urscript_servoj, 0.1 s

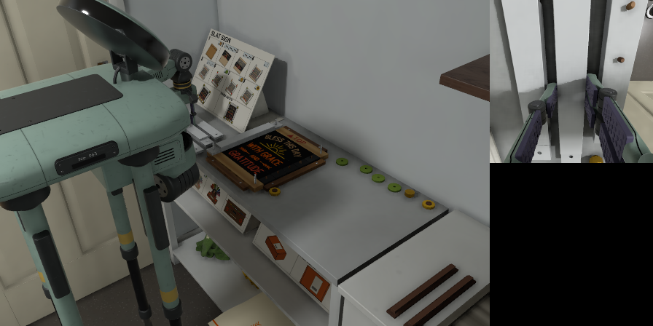R joints -109 102 79 100 76 98 96, 495 416 29, 0 -1 -100, -100 -1 0, 35. Torso joints 570. Base. Camera -186 -972 848, 46 70 -55, 81 -58 -5
servoj([-1.8989, 1.7745, 1.3869, 1.7527, 1.3304, 1.7133, 1.6741])
rq_move(180)
set_torso([0.570])
set_base([0.000, 0.000, 0.0000])

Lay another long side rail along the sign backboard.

servoj([-1.8844, 1.8337, 1.3391, 1.7351, 1.2639, 1.7503, 1.5500])
rq_move(196)
